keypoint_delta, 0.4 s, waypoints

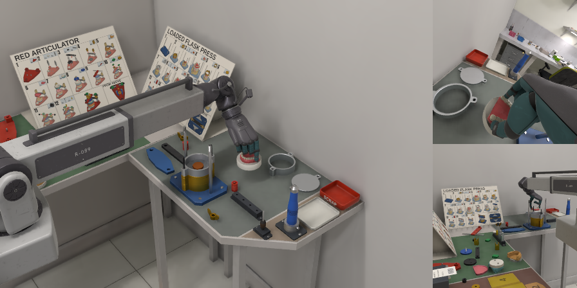R 101 1085 1494, 17 98 9, 45 0 -89, 28, tips 15 11 123, 14 77 123, 7 32 74, -8 28 67, -17 30 59. Base. Camera 2029, -1 57 82, 100 1 0

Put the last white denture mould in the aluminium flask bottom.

R463416492506500487493500513t500522496i504474496m500500497r500500497l501501499 B500500500
